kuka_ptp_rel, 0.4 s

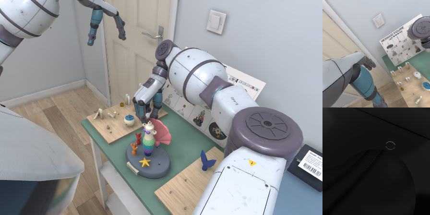R joints 132 -7 -93 65 135 -107 -92, 601 239 128, -6 -21 -97, -99 10 4, 0, tips 21 49 153, 25 70 154, 9 56 78. L joints 89 78 -12 105 80 -97 17, 636 562 330, 0 0 -100, -100 0 0, 119, tips 21 14 152, 30 -130 154, 6 -130 154. Torso joints 286. Camera 239 -167 609, 57 56 -60, 74 -67 8

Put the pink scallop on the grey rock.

R: PTP_REL {A1 -0.32, A2 0.65, A3 0.02, A4 0.32, A5 0.06, A6 1.09, A7 1.32}
L: PTP_REL {A1 0.08, A2 -0.07, A3 -0.05, A4 0.00, A5 -0.06, A6 -0.06, A7 0.01}
